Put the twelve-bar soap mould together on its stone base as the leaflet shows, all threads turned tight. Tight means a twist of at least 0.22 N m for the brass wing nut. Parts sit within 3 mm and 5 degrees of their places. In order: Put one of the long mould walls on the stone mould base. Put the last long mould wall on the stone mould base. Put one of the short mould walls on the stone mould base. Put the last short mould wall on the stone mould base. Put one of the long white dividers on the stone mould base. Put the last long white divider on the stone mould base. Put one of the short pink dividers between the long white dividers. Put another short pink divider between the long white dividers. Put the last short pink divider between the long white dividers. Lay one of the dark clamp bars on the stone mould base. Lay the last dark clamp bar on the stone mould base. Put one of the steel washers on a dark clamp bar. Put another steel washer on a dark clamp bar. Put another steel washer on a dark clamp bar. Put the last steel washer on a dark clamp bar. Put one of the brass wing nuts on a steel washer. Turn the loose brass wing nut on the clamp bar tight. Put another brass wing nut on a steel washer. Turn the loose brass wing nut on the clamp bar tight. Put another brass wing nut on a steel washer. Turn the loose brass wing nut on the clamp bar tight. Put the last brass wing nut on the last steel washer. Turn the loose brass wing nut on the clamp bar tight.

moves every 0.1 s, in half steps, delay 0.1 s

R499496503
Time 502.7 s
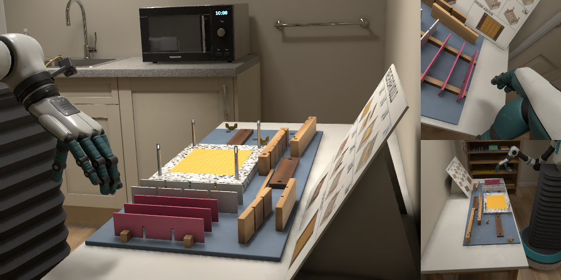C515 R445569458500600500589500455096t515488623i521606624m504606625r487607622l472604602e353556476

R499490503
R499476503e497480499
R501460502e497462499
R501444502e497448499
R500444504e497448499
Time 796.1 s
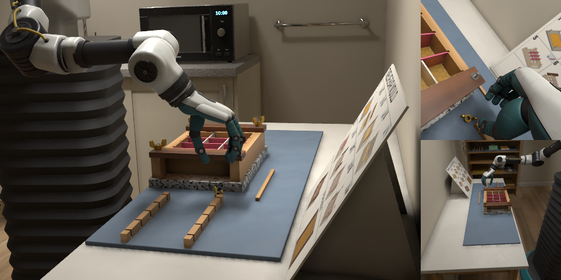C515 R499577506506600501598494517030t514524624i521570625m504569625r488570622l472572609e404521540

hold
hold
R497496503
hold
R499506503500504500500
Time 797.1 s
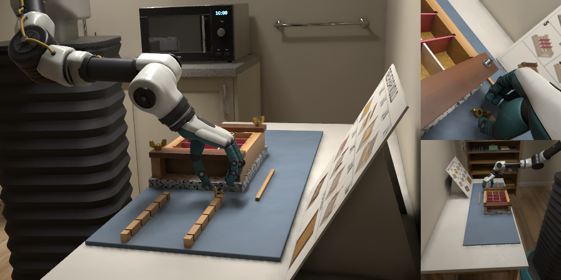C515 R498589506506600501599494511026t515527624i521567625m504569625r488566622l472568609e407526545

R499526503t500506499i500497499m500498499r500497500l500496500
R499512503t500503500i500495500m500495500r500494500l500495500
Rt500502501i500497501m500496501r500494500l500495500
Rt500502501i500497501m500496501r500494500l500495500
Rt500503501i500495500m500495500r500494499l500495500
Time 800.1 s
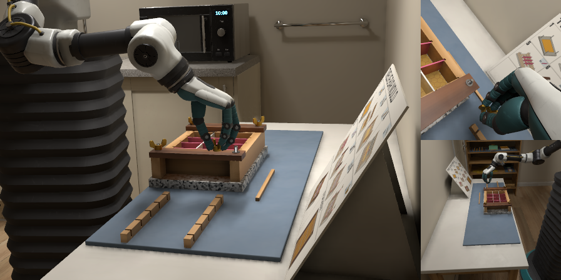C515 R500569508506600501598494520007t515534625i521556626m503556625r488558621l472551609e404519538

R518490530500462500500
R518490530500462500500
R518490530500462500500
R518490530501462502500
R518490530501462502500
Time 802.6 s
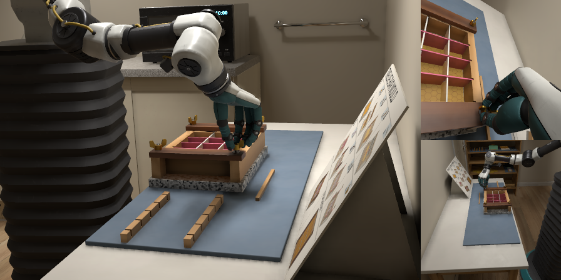C515 R509572520504600505572494570007t515534625i521555626m504556626r488558621l472551609e429516547

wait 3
R497498503t503520493i499487495m500494497r500499500
R497500503t503519494i499488496m500495498
Rt501506499i500496499m500498500
Rt500498500i500501500m500501500r500502500l500501500
Rt500496500i500503500m500503500r500504500l500504500
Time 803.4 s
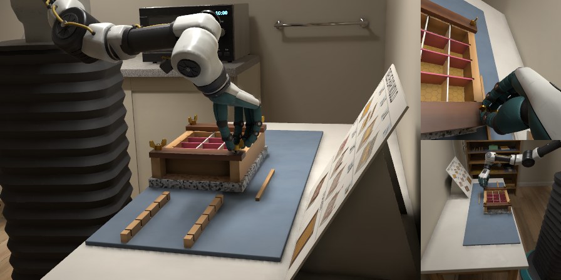C515 R508572520504600505572494570008t515533625i521556626m504556626r488557621l472551609e429516547

Rt500495500i500505500m500506500r500506500l499506500
Rt500487499i500516500m501511499r500510500l499517500
Rt500491499i500514499m500512499r500510501l500515500
Rt500495499i500508499l500511500
Rt500500499l501507500
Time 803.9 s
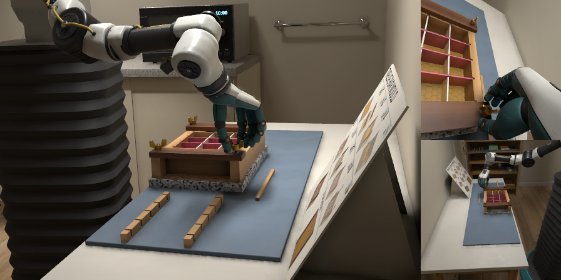C515 R508573520504600505572494570031t515522625i521570626m504568625r488568621l471567609e429516547

Rt500501500m500501500r499501500
R497496503498500501500
R495494504493502505500
R493492509490502508500r500501500
R493492526491504505500
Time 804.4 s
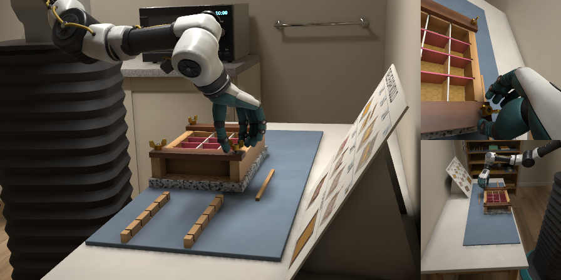C515 R508572520502600502572497569034t515522624i521571625m504571625r487571622l472573609e428518547

R498494544496504501500
R516496547500504500500
R536496537500506500500
R553496516500506500500
R555498493500506500500t500504499
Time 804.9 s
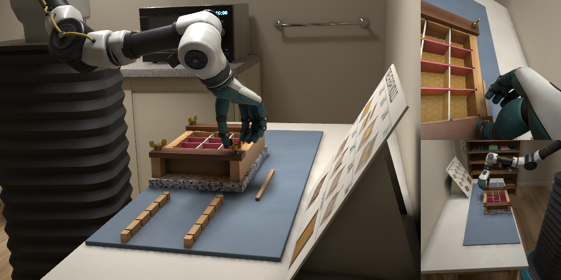C515 R512572528500600500575500566037t515519625i521571625m504571625r487572622l472573609e430521552

R540496470t499505499
R517496455499504498500t496506499
R487496451499504498500t494504500
R463496459498506501500t495500500
R448496482498506501500t496497500
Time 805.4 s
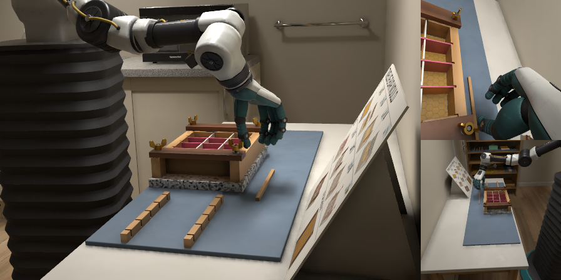C515 R518572520500600500578500563028t515528624i521571625m504571625r487572622l472573609e438513551

R445496507t498495501
R457498534500504500500t500494501
R477496552502506499500t502494501
R506496554502506499500t504496501
R530498544500504500500t506499500
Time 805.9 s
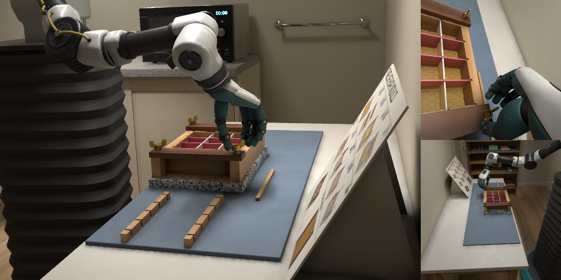C515 R509572524500600500581500559036t510521624i521571625m504571625r487572622l472573609e423523549

R547498520500504500500t506502500
R551498498500506500500t505504500
R541496473499506498500t502506499
R525496458499504498500t499507499
R498494451499504498500t496506499
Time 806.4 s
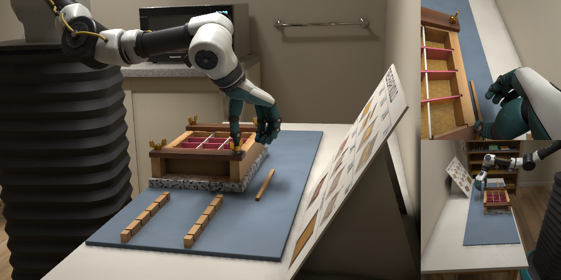C515 R518573525499600500583500556036t521520625i521571625m504571625r487572622l472573609e435518553

R474494454499506498500t494504500
R452498471498506501500t493500500
R444498494498504501500t495497501
R451498523500504500500t497494501
R468496545500504500500t500494501
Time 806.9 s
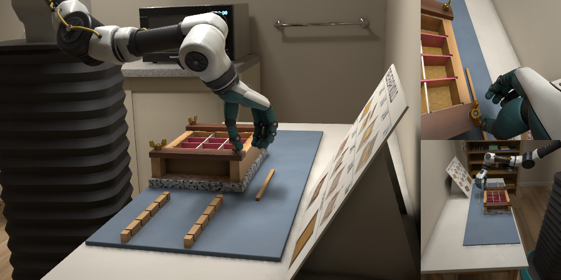C515 R511573518500600500586500552028t512528624i521571625m504571625r487572622l472573609e424521548

R495496553500504500500t502494501
R519496548500506500500
R539498530t505499500
R550498508500506500500t505503500
R547496482500506500500t504505499
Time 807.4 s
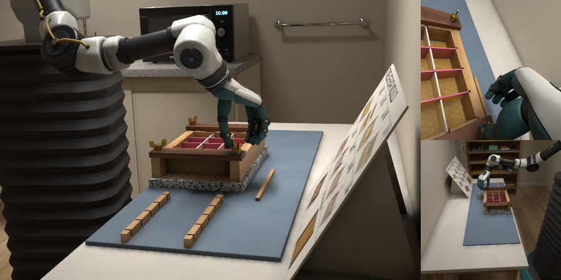C515 R512573527500600499588500548039t513517625i521571625m504571625r487572622l472573609e423525552

R535496463t502508499
R509496451499504498500t499508499
R484496453499504498500t495506499
R460496464500506500500t493502499
R448496482498506501500t493498500
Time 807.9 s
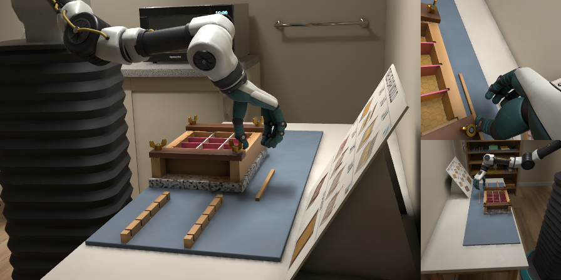C515 R518573519500600500590500544028t519529623i521571625m504571625r487572622l472573609e431519551

R449498511t495495501
R458498536500504500500t498493501
R483498550500506500500t500493501
R510498552500506500500t503495501
R534496538500504500500t504497501
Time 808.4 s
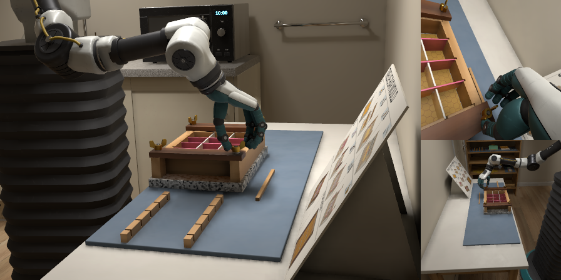C515 R509573523500600499592501540035t510522624i521571625m504571625r487572622l472573609e418526550

R548496520500504500500t506500501
R550496491500506500500t505503500
R542498471t504506500
R519496454499506498500t501508499
R495496448499506498500t496508499
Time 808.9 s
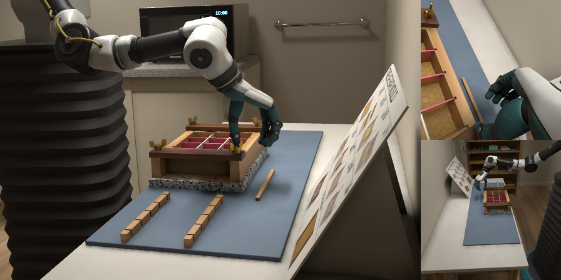C515 R519573524499600500593501536038t521518625i521571625m504571625r487572622l472573609e431522554

R470496456t494507499
R453496473497504499500t491503500
R446498499497504499500t492498500
R454498524500504500500t495494501
R478496543500504500500t498493501
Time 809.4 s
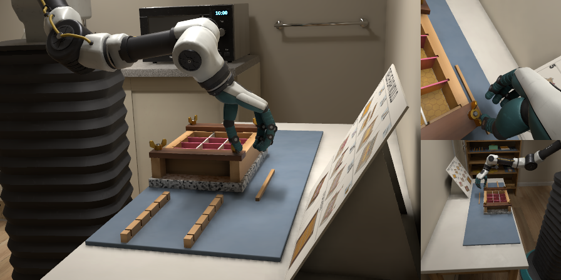C515 R511573518500600499595500531027t512529623i521571625m504571625r487572622l472573609e419524548

R504496548500506500500t501493501
R519496538t504495501
R521496522t506498501
Rt507501500
R506496504t507504500
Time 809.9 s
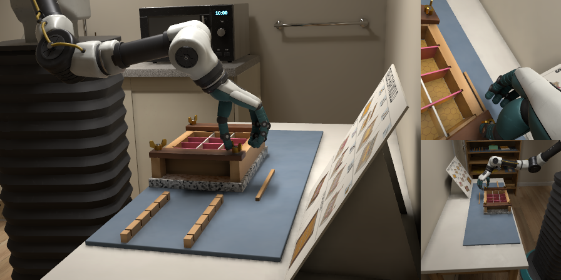C515 R512573525500600499596500529039t510517625i521571625m504571625r487572622l472573609e419527552

Rt506507499
R501496504t505508499
Rt504509499
R501496504500502500500t504509499
R492494497t503510499
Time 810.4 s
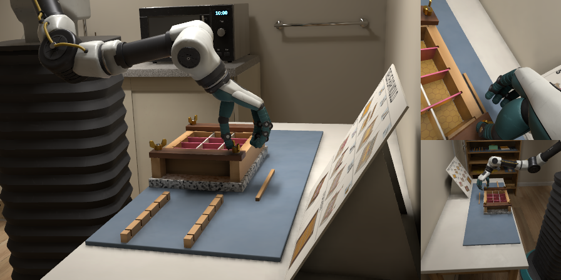C515 R513573525500600500596501529038t516518625i521571625m504571625r487572622l472573609e419528552

R482494492t501504499i500495500m500496500r500495500l500495500
R474492489t499500500
R473492487t498497500i500496500m500495500
R482494492t499509499i500497499m500499500
Rt499504500i500499500m500499500
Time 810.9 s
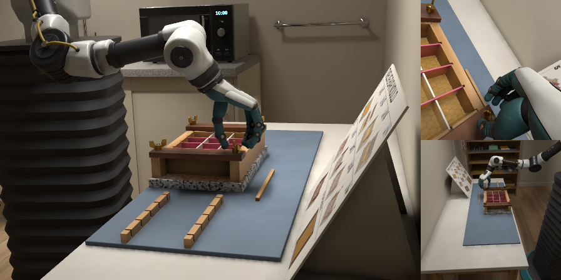C515 R508573523500600499596501528030t516522624i521566625m504567625r487567622l472569609e414527548

Rt499504500
R499496503t500508498i500495499m500496499
Rt502522493i499488496m500493498
R498496501500502500500t500502501i500496501m500496501r500494500l500495500
R498496501500508500500t499496503i500501502m500497501
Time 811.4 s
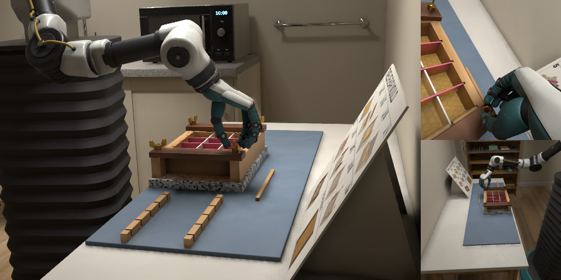C515 R508573522500600500596501528004t516540621i521557623m504561624r487566622l472568609e413527548

R501496502500514500500t499488503i500501502m500497501r500494500l500494500
R501496504500516500500t500493501i500495500m500501500r500494500l500494500
R501496504500516500500m500501500r500494500l500494500
R501498502500516500500i500494500r500494500l500494500
R501498502500516500500i500495500r500494500l500494500
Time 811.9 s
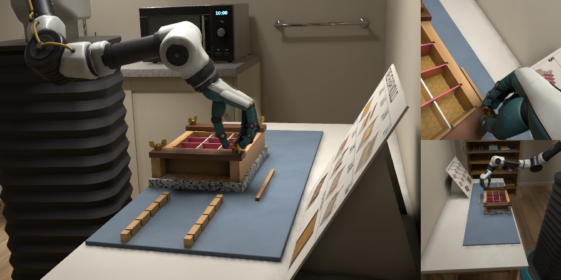C515 R508572522499600500599501516015t515528624i521555626m504561625r487556622l472558609e412528549

R499496503500516500500t501516496i500493497m500496499r501497499l500497500
R499496503500514500500t503532488i499486493m500491497r501494497l501498500
Rt505539480i498481489m501488495r501492496
R499496503500510500500t504532483r501493497
R499496503498524501500t504532483i498480490m500491496l500499500
